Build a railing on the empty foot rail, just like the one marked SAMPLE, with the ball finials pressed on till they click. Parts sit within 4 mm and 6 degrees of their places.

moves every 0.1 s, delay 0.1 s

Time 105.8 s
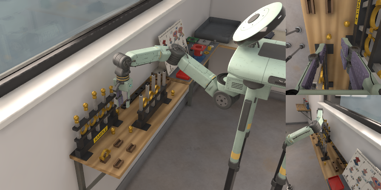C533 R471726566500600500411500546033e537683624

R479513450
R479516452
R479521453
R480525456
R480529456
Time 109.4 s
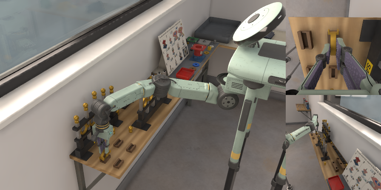C533 R453759523500600500411500545011e521702581

R504475503
R511474509
R520470519
R528468527
R533469532
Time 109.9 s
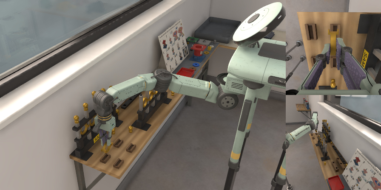C533 R458745528499600500411499545011e524693593

R534472533
R535475535
R536477536
R537479537
R537481537e522497543
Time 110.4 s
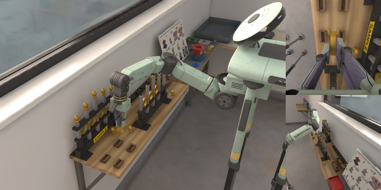C533 R476731546499600500411499545011e534683618

R537483539e523501543
R535485540e526499540
R534485541
R533486542
R532486544
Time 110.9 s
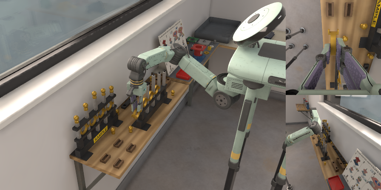C533 R496722570499600500411499545011e549682640

R530486544
R530487545
R529487546
R528487548e544499526
R527487548e544499523
